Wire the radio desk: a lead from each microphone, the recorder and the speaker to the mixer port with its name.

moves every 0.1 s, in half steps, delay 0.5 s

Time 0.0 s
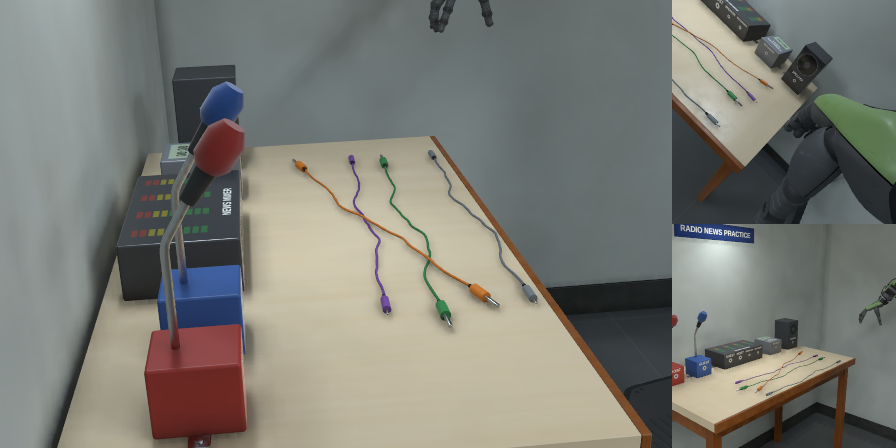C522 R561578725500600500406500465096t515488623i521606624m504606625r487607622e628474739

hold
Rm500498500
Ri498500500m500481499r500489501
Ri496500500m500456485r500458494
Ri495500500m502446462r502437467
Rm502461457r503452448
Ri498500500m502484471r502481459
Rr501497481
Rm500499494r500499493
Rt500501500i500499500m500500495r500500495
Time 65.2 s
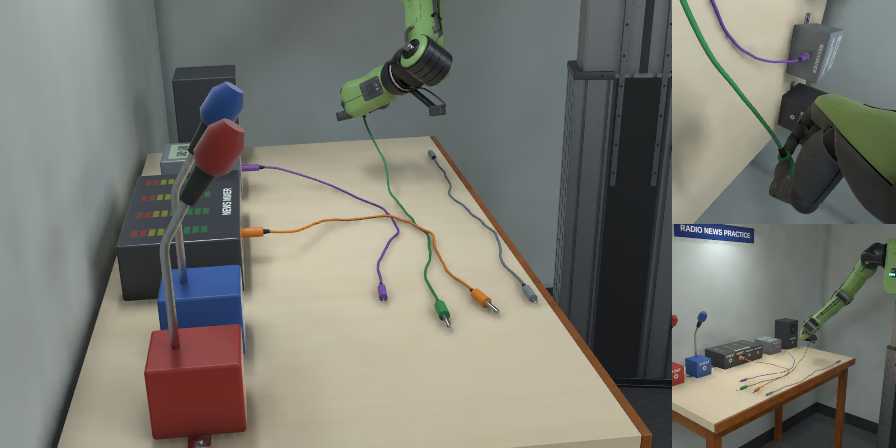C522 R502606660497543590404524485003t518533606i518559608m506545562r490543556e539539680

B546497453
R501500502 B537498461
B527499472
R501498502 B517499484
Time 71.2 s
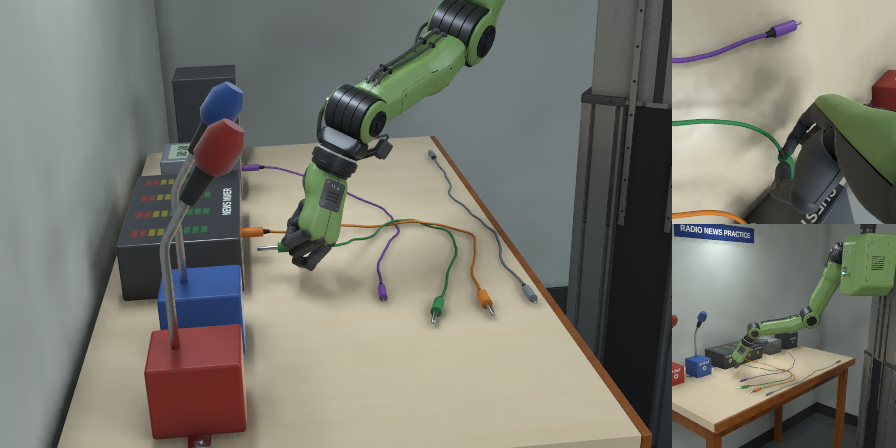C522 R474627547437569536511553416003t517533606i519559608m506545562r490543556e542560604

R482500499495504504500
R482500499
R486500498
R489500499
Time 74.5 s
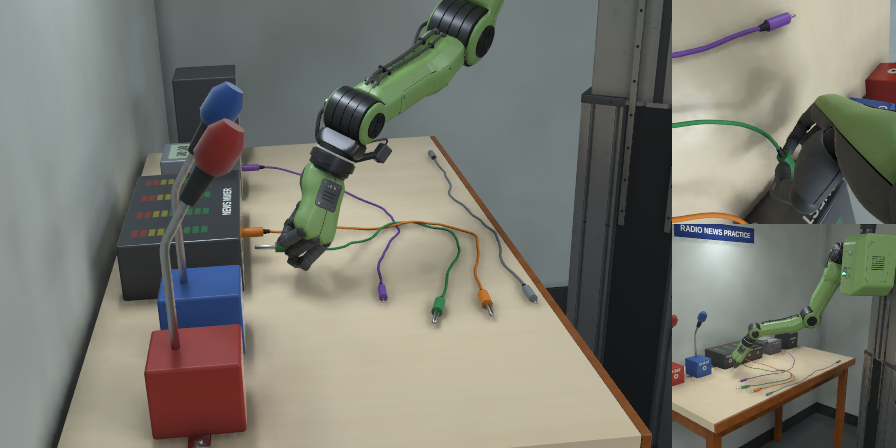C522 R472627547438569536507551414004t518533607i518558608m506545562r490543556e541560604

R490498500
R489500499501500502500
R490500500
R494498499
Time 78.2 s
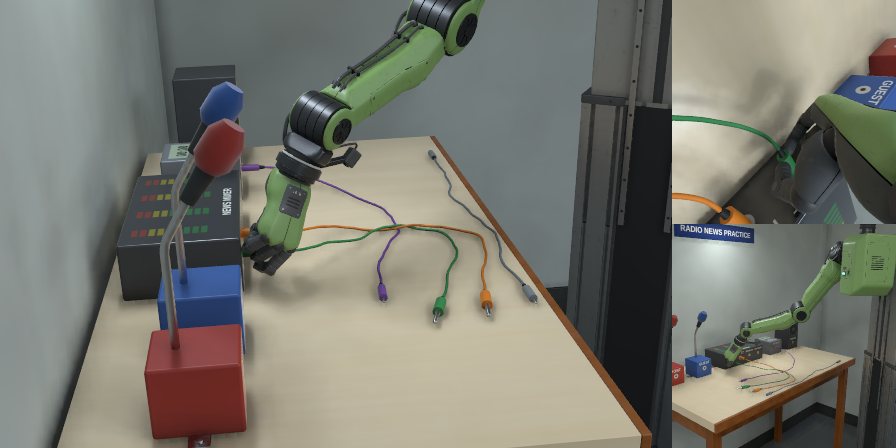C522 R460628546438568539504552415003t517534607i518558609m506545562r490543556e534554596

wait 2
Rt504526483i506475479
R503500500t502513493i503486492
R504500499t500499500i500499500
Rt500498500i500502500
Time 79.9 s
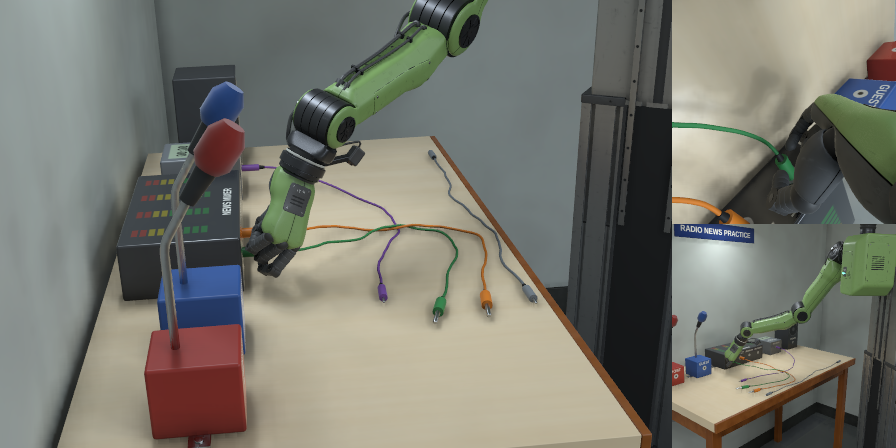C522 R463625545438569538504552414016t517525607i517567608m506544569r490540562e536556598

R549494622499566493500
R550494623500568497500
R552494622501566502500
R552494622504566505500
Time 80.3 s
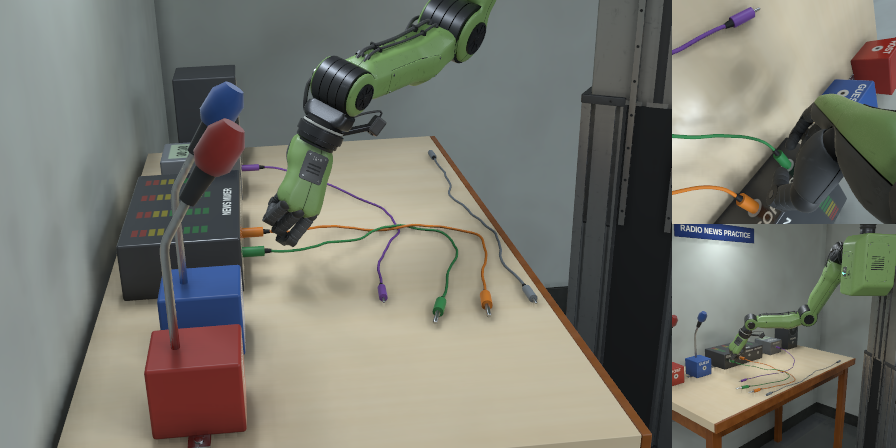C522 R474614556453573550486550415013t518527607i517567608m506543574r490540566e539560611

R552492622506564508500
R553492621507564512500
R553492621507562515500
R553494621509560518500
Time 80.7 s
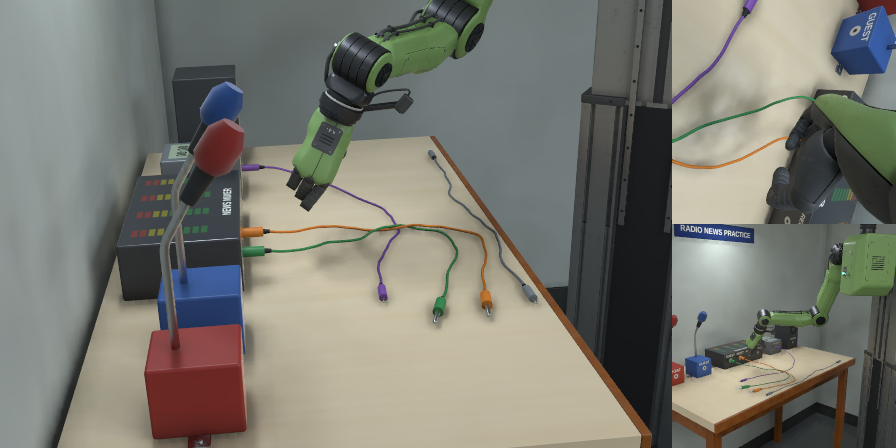C522 R486613582482574565449550430013t518527607i517567608m506543574r490540566e542560631

R554494622509556521500
R554492622510554525500
R554492622511554527500
R556492621510554530500
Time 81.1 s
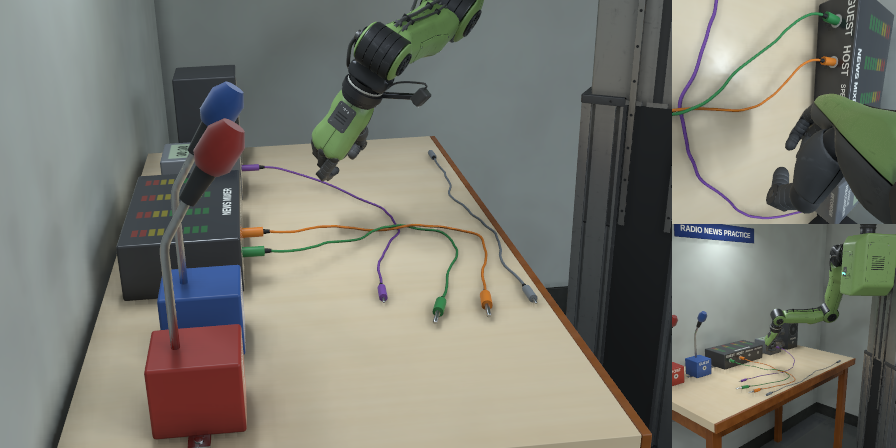C522 R497612605505572570423547457013t518527607i517567608m506543574r490540566e544555650

R556492621512552531500
R556492621513550536500
R556492621511550537500
R555492617511546537500
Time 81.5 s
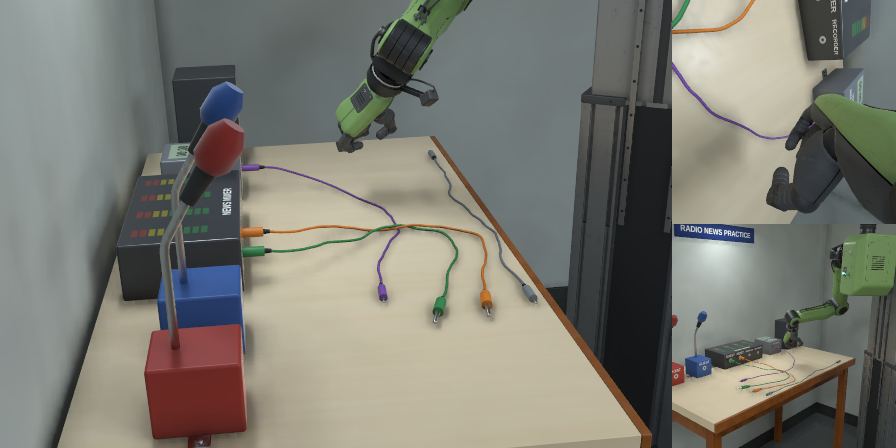C522 R511610634524570568405532500013t518527607i517567608m506543574r490540566e546545668

R545492594510536533500
R530494565508526524500
R515498532505514514500
R505500509
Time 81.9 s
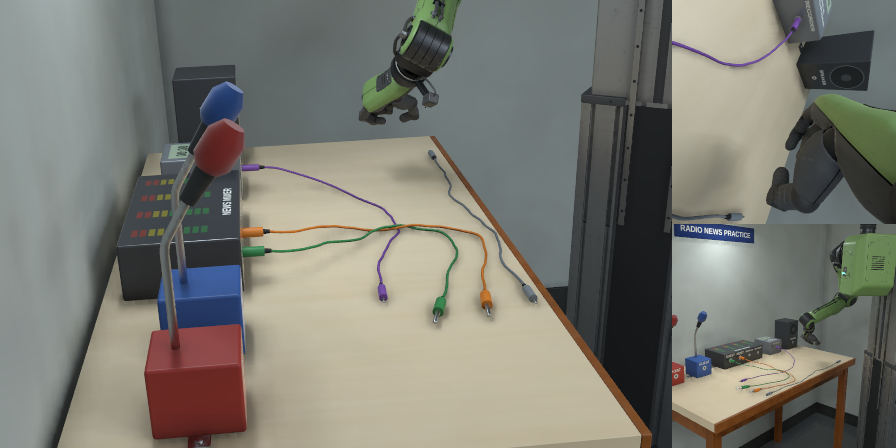C522 R523608660530572563407506537013t518527607i517567608m506543574r490540566e551534681

hold
hold
B498500501
B491500507
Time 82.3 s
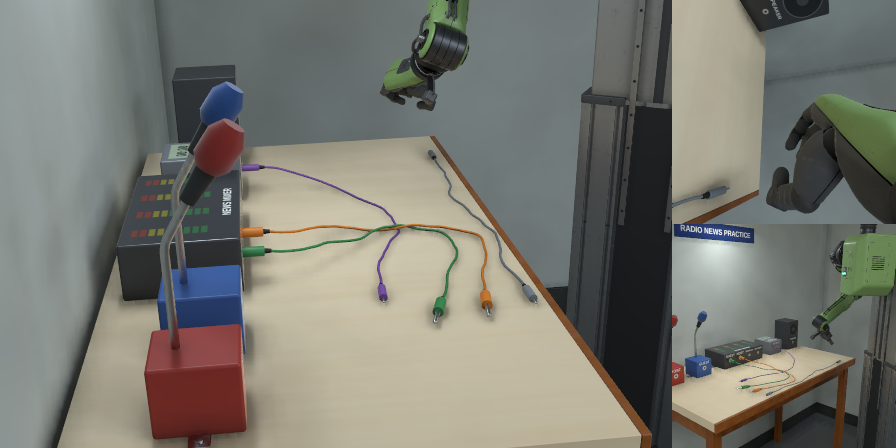C522 R530607674530573561417488554013t518527607i517567608m506543574r490540566e554528687

R501500502500500500500 B481500515
R502500503 B470499524
B460499531
R502500503 B452498537
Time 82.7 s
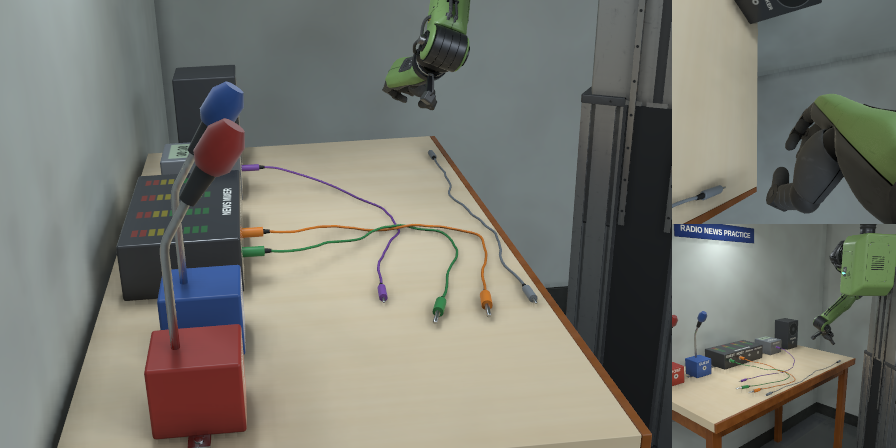C522 R530607675530573561417488555013t518527607i517567608m506543574r490540566e554529687

R500500500 B445498543
B439497548
B434497550
B431497553
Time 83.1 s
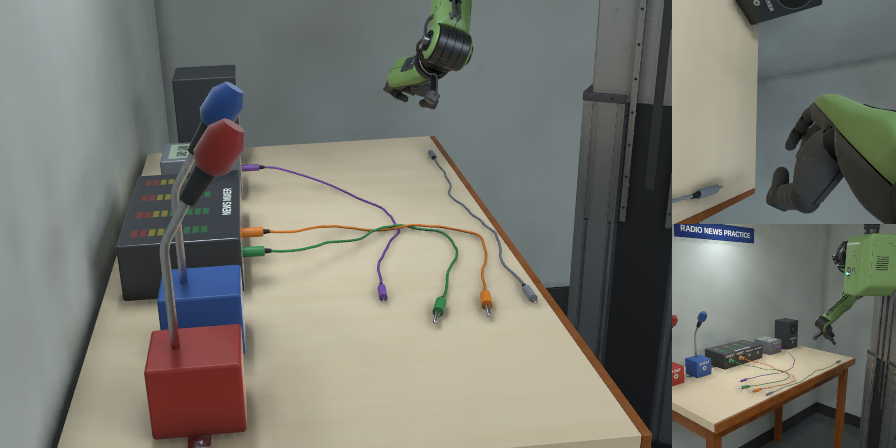C522 R532607678526573563414488550013t518527607i517567608m506543574r490540566e555529692

B430497554
B430496555
B432497553
B436497549
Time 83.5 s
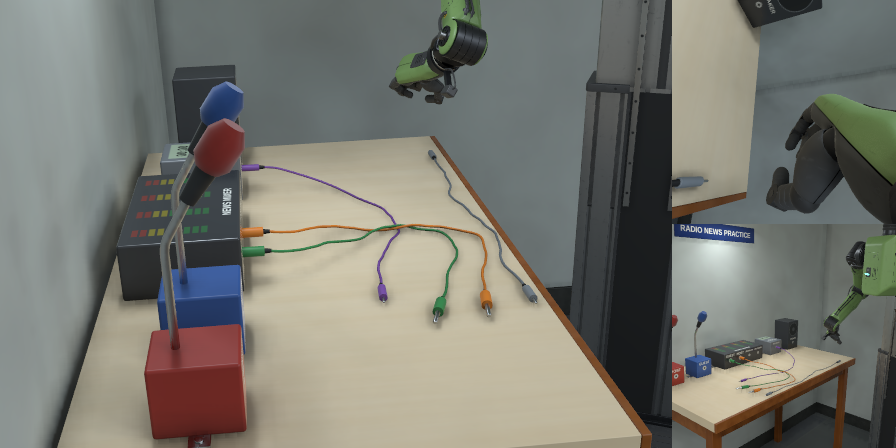C522 R534607686518573566409488539013t518527607i517567608m506543574r490540566e556529705

B441497545
B448498541
B455498534
B464499527
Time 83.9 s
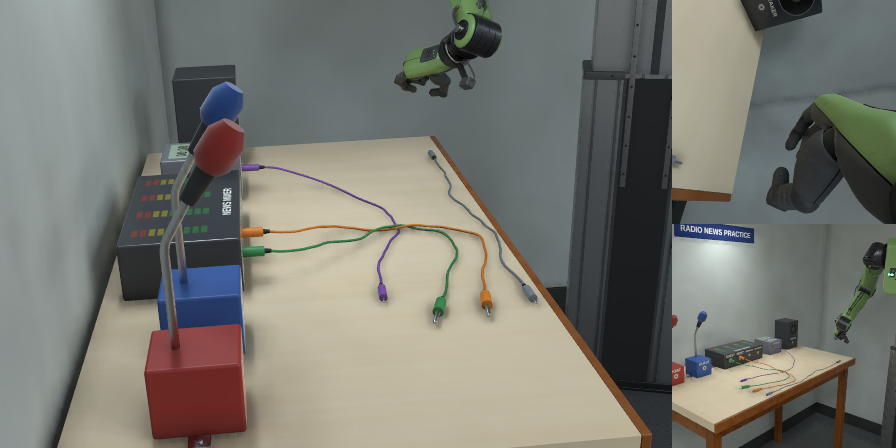C522 R537607698507573568404488524013t518527607i517567608m506543574r490540566e555529719

R500500497 B473499520
B484499512
R502500499 B494499507
B500499512
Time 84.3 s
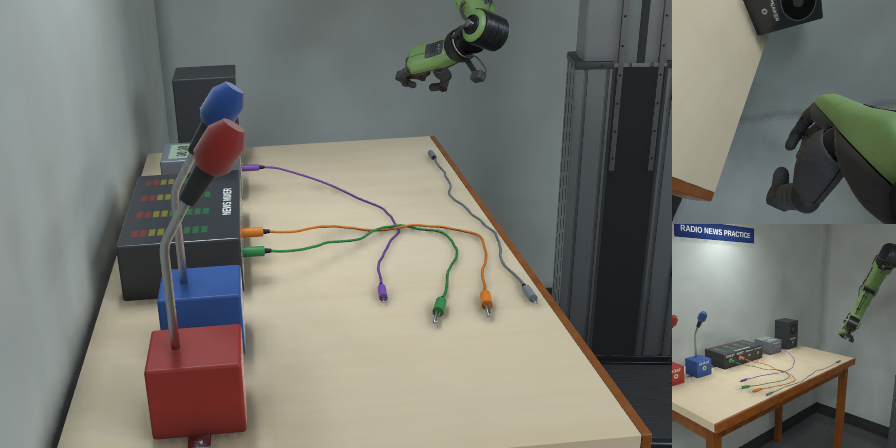C522 R537607708499573568401488511013t518527607i517567608m506543574r490540566e552529730

B501499528
R499498496 B500499548
B500499561
B500499566
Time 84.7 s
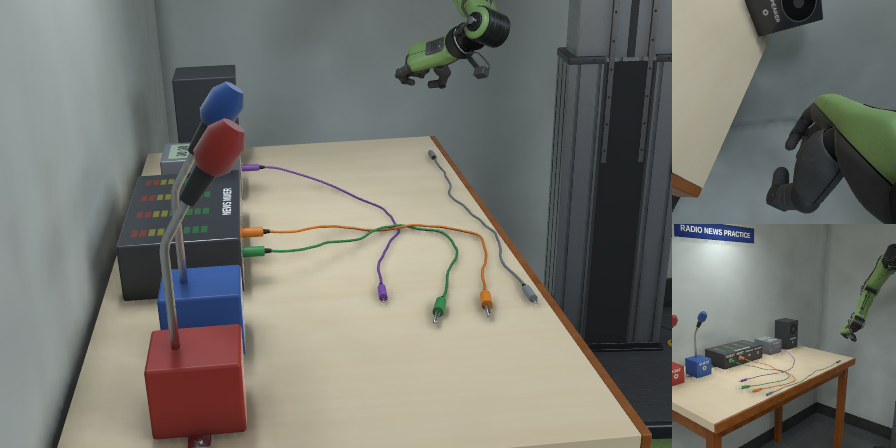C522 R537607713495574568401488506013t518527607i517567608m506543574r490540566e551529735

R502500499 B500499565
B500499557
B500499544
B500499526
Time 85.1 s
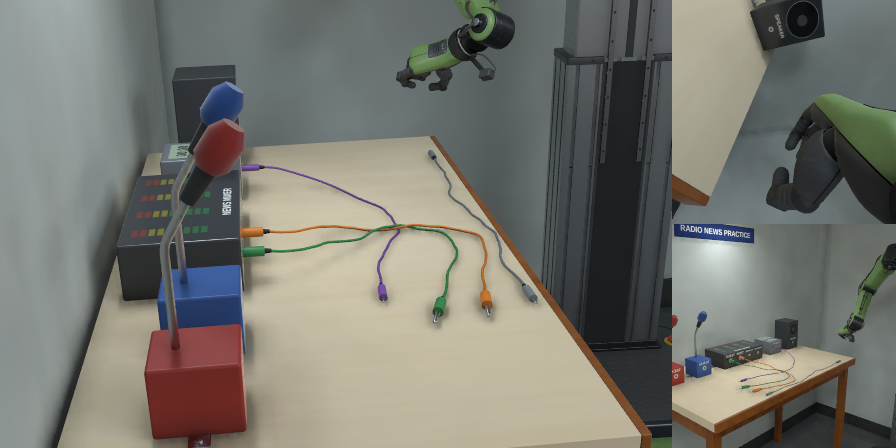C522 R536607699487573567401488494013t518527607i517567608m506543574r490540566e548529723

R500500503
R498500504
hold
R500500500
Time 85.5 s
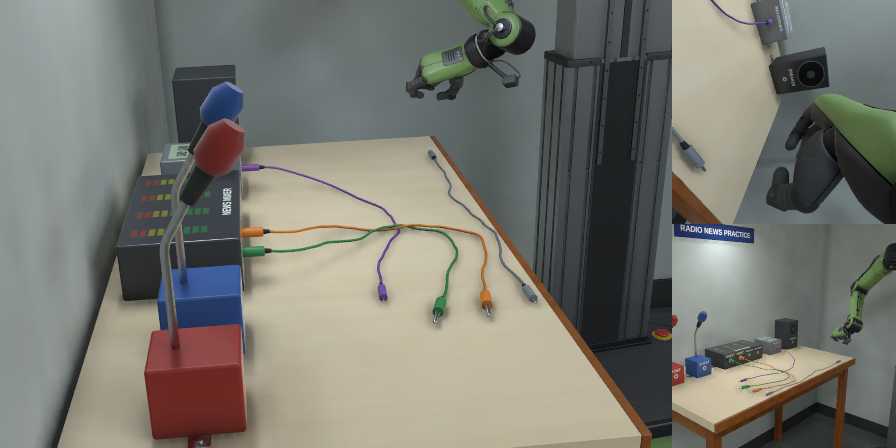C522 R539607680476573564403488478013t518527607i517567608m506543574r490540566e547529706

hold
hold
hold
R500526503500504497500 B500500500
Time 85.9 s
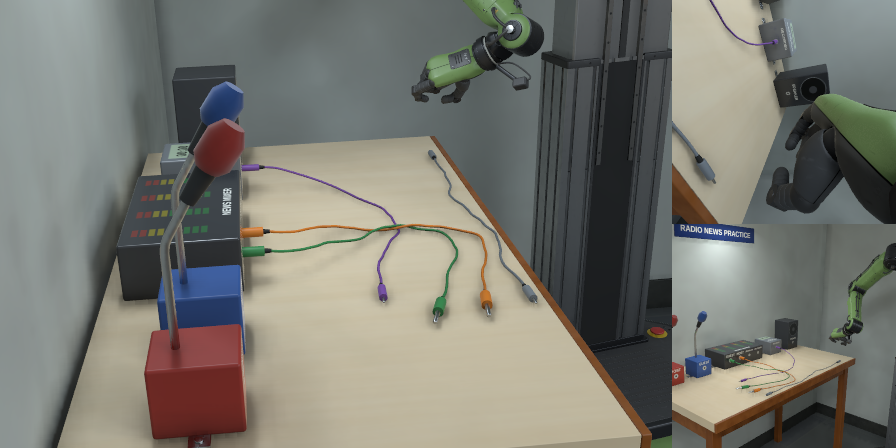C522 R539607678475573563404488476013t518527607i517567608m506543574r490540566e546529704

R498554504502508493500
R499576506503512490500
R498584507503512490500
R499578506501510492500
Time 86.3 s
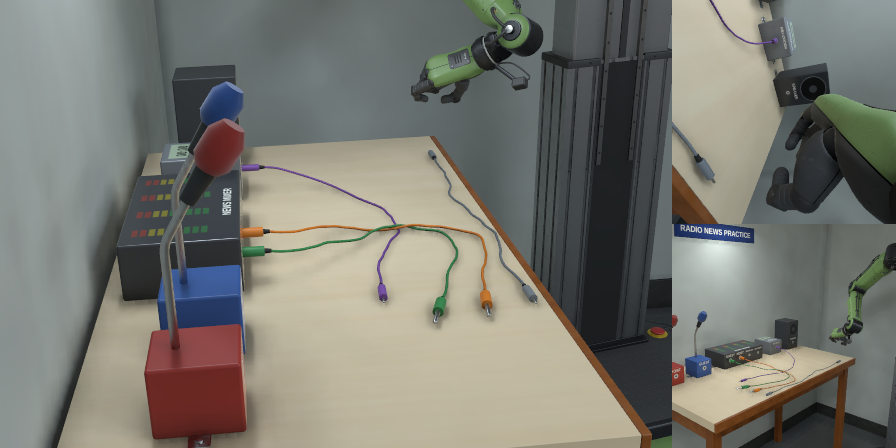C522 R539607678475573563404488476013t518527607i517567608m506543574r490540566e547529704

R500564503501508492500
R501548502499506493500
R500538500
R499528498498502497500
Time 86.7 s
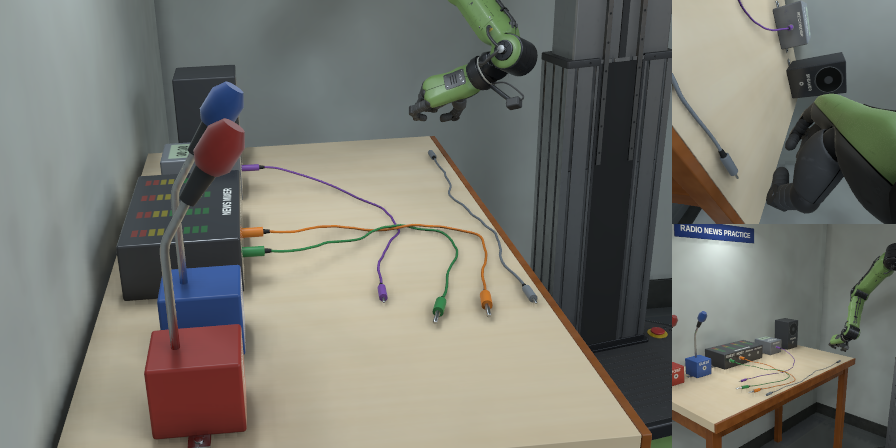C522 R539624680485573567401494484013t518527607i517567608m506543574r490540566e554538704

R500522500498502497500
R501516502
R500508500
R500504500500500500500
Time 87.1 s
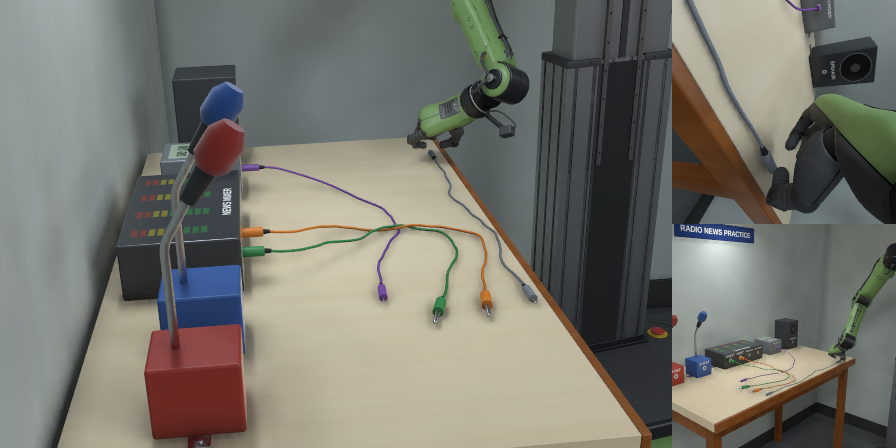C522 R539633680491573567401498488013t518527607i517567608m506543574r490540566e559544702

hold
hold
Rt501504500i501495500
hold
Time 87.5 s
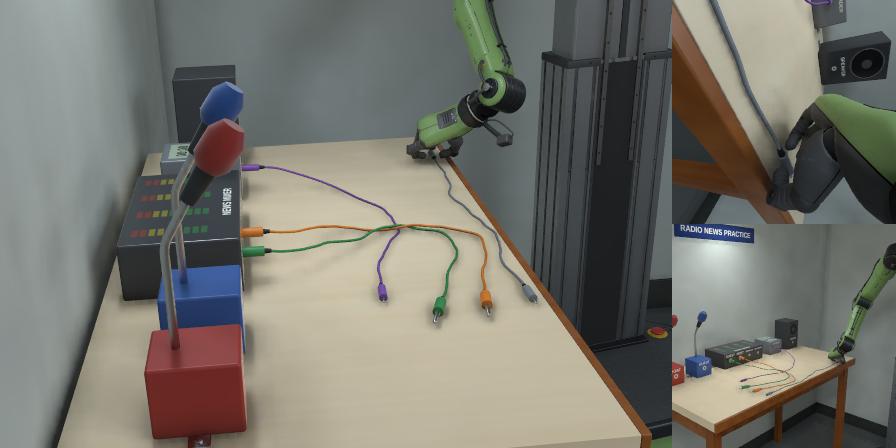C522 R539637680493574567401500489013t517527607i517567608m506543574r490540566e560546701

Ri501495500
Rt500502500i500495500
Rt500502500i500495500
Rt500502500i501495500
Rt500503500i500495500
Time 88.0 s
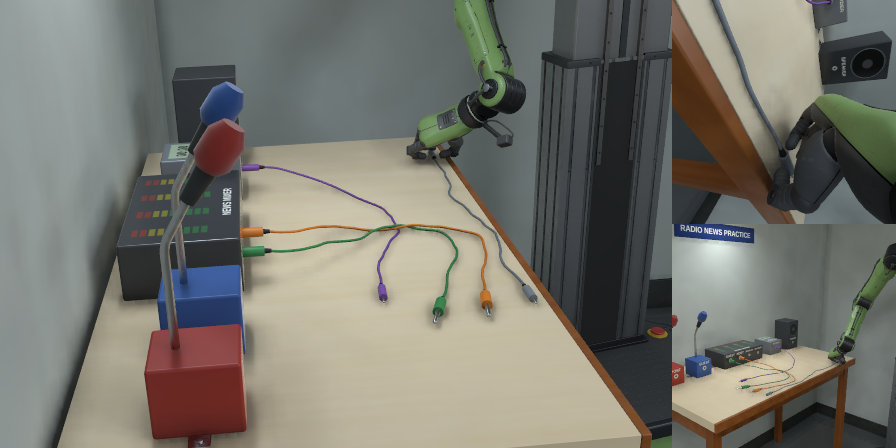C522 R539637680493574567401500489011t517529606i517566608m506543574r490540566e561546701

Rt500503500i500495500
Rt500503500i500495500
Rt500499500i500497500
Rt501505496i501493496m500500499r500500499
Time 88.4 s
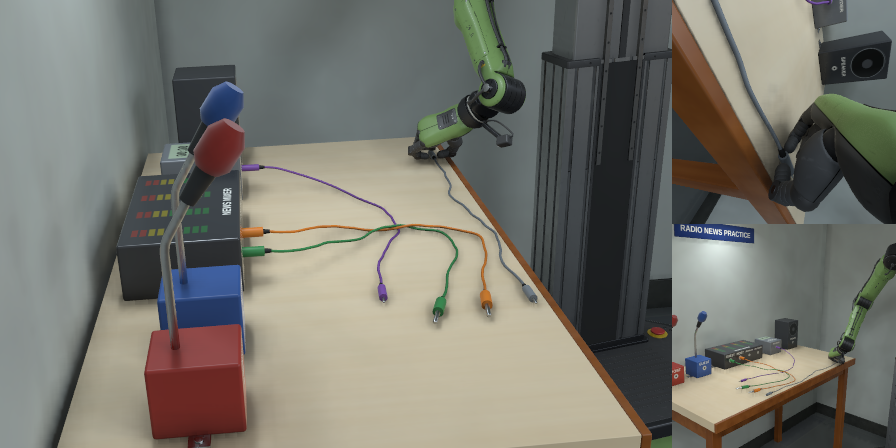C522 R539637680493574567401500489005t517532606i518561608m506543574r490540566e560546701

Rt502513492i503487492m500500497r500500497
R500500500t503519488i504483488m500500497
R502494499t503519489m500500497r500500497
R500486500501498502500t503520488i504481488m500500497r500500497
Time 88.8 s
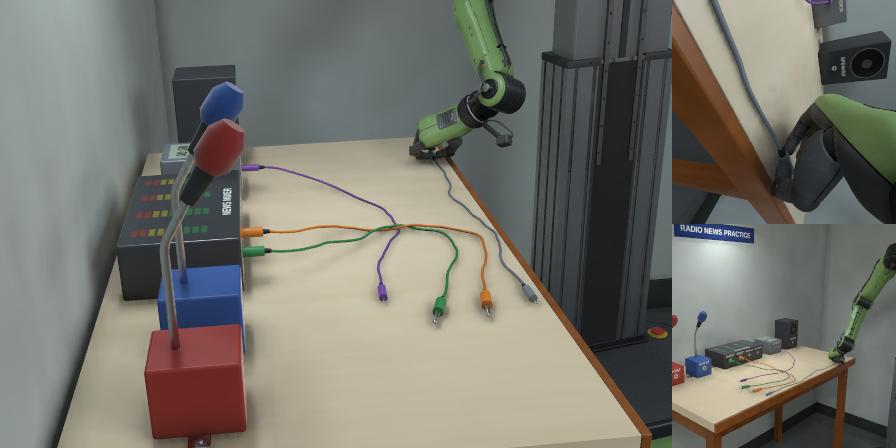C522 R539637680493574567401500489002t517534607i518558608m506543574r490540566e560546701

R500472500502498503500t501516491i503485491m500500497r500500497
R498456497502494506500t501512494i502489494m500500497r500500497
R485440487504484505500t500509495i501491495m500500497r500501497
R469432473507474502500t501509495m500500497r500501497
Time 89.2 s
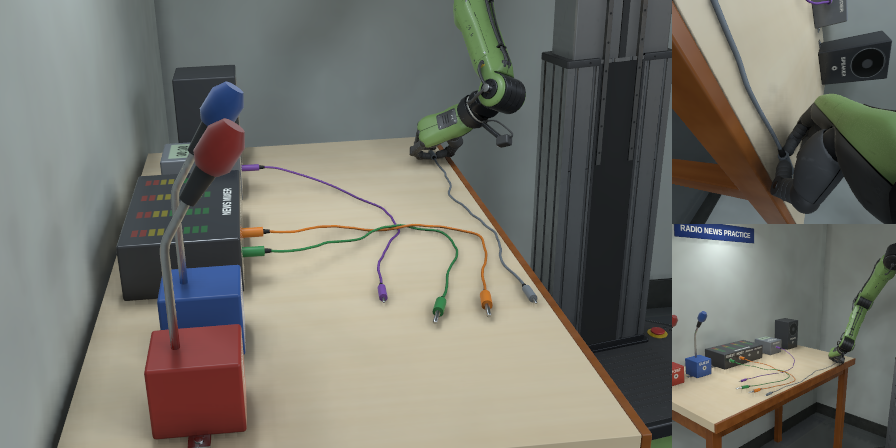C522 R539637680493574567401500489001t518535606i518557607m507543571r490540563e560546701

R450438455512462499500m500500497
R436448443516454495500m500501498r500501498
R431454437521450494500m500501498
R430454436523448497500t501511494i502489494m500501499r500501499
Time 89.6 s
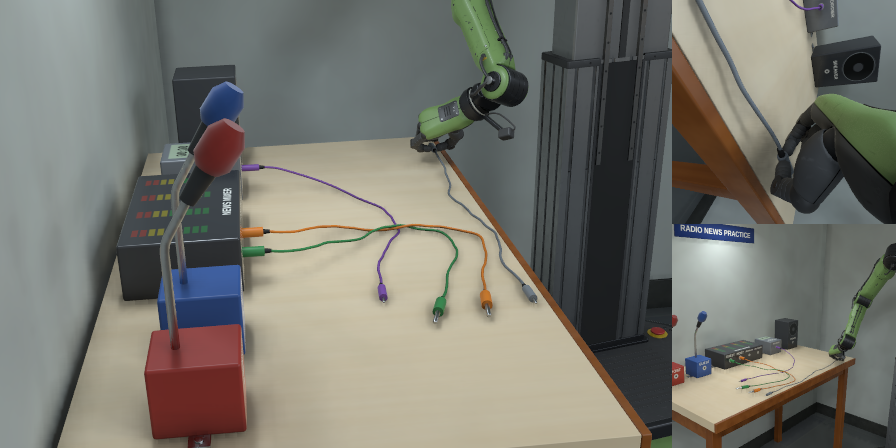C522 R538628679486573567401497483001t518535606i518557608m507544566r490541559e556541702

R430454436524448499500t501513492i503487492r500501500
R431456437528448501500t501515491i503486491
R431456437530450502500t502517489i504484489
R431456437532452505500t502519488i504482488
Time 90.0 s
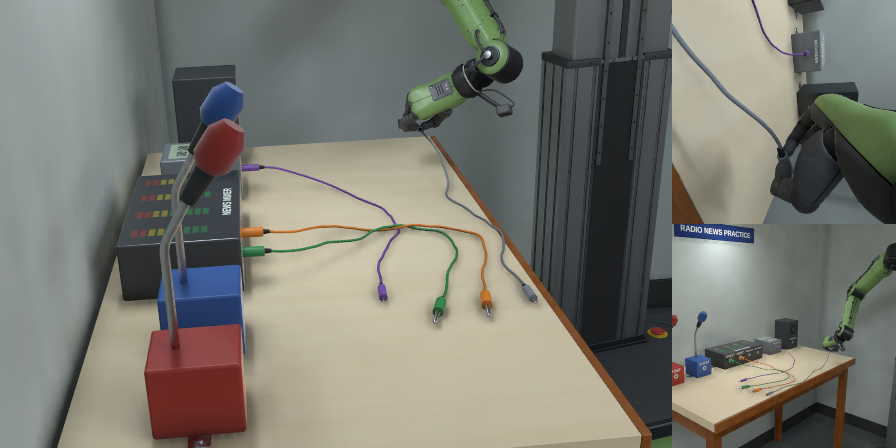C522 R525616668467566567412503453001t518534606i518557608m507544563r490542556e544530697

R431456437533452507500t502520488i504482487
R432456439535452509500
R432456439536454510500
R433458440536458510500
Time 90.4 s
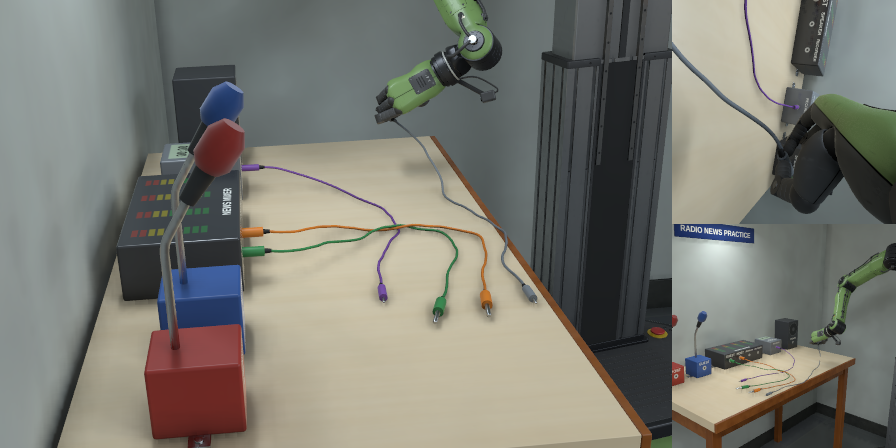C522 R511607656445554563432514428001t518535606i518557608m507545563r490543556e535518686

R448466452529466511500
R464476467521476507500
R482486483511488504500t503518489i504483488
Rt502514492i503487491m500501499r500501499
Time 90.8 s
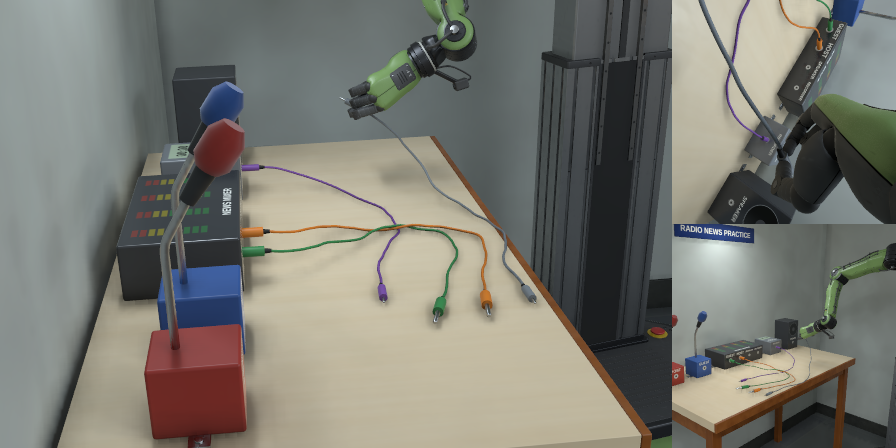C522 R496598643422536551459531414001t517535606i519557608m507545563r490543556e531507674

R500498500t501509495i502491494
Ri502491495
hold
B499500501
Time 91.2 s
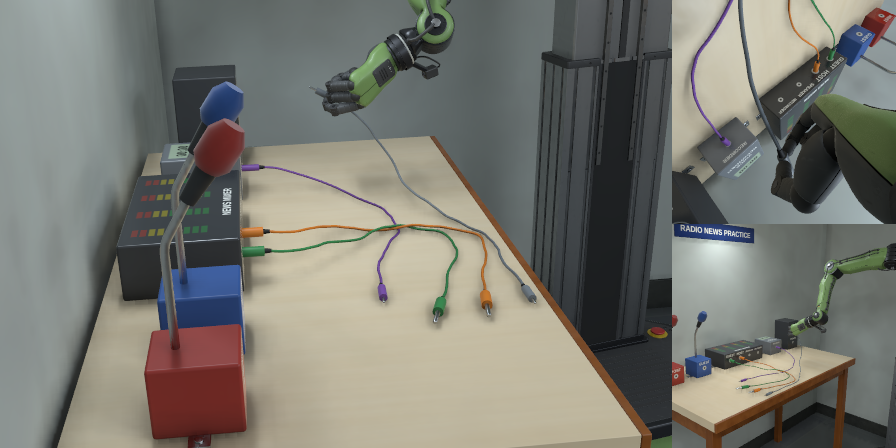C522 R485591633410523538475546414001t517535606i519557608m507545563r490543556e530501667

B492500504
B479500511
B464499517
B452499522
